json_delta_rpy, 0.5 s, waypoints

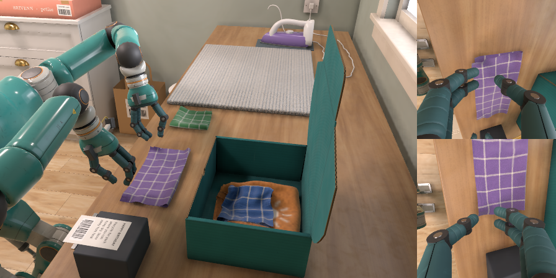R 470 2 829, 26 16 -95, 96 2 27, 24, tips 0 -21 145, 12 20 147, -12 20 147. L 474 226 827, 27 -15 -95, 96 1 28, 24, tips 0 21 146, 12 -20 147, -12 -20 147. Base. Camera 848 -644 1382, -20 83 -53, 97 23 0

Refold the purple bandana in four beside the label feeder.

{"right": {"position": {"x": 29.4, "y": -40.7, "z": 53.9}, "rotation": {"roll": -6.6, "pitch": -7.7, "yaw": -2.1}, "thumb": {"thumb_x": 0.0, "thumb_y": 0.2, "thumb_z": -0.1}, "index": {"index_x": 0.0, "index_y": 0.4, "index_z": 0.1}, "middle": {"middle_x": 0.0, "middle_y": -0.1, "middle_z": 0.0}}, "left": {"position": {"x": 25.4, "y": -4.3, "z": 14.6}, "rotation": {"roll": 10.1, "pitch": 5.2, "yaw": -31.0}, "grip": 0.21, "thumb": {"thumb_x": 0.0, "thumb_y": 0.7, "thumb_z": -0.1}, "index": {"index_x": 0.0, "index_y": -0.9, "index_z": 0.0}, "middle": {"middle_x": 0.0, "middle_y": -0.9, "middle_z": 0.0}}, "base": {"forward": 0.2, "left": 0.0, "turn_left": 0.0}}
